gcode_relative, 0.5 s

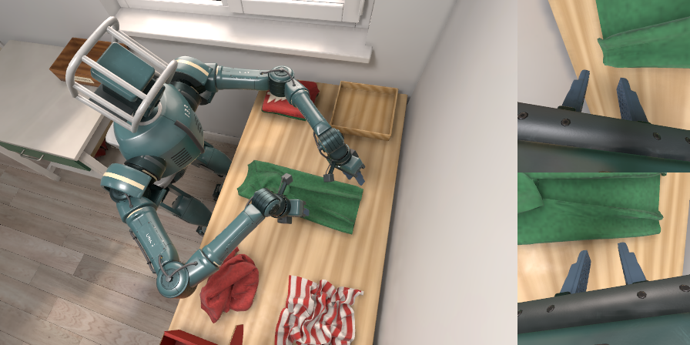R 529 -89 109, 34 27 -90, 91 14 38, 39. L 672 88 89, 48 -6 -88, -79 41 -46, 39. Base. Camera 634 -365 1045, -27 36 -89, 93 34 -14

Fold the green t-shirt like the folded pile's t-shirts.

T1 G91 G1 X41.8 Y1.6 Z-2.4 A6.1 B4.2 C-12.7 S39.4
T2 G91 G1 X0.6 Y0.4 Z-0.5 A-12.0 B3.8 C12.7 S39.5
